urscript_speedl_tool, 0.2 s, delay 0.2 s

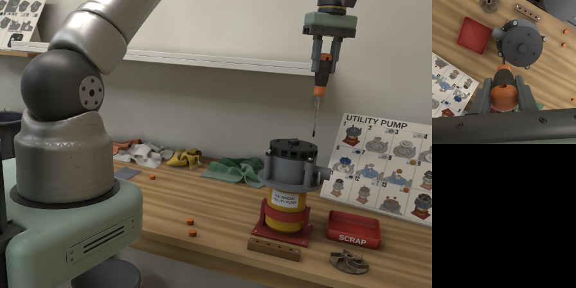R 258 27 891, -1 100 0, -98 -1 -18, 31. Base. Camera 448, 2 25 97, 100 -7 0

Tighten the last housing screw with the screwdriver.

speedl(in_tool([-0.013, 0.064, -0.029, 0.02, 0.01, -1.98]), a=5)
rq_move(205)
set_base([0.000, 0.000, 0.00])
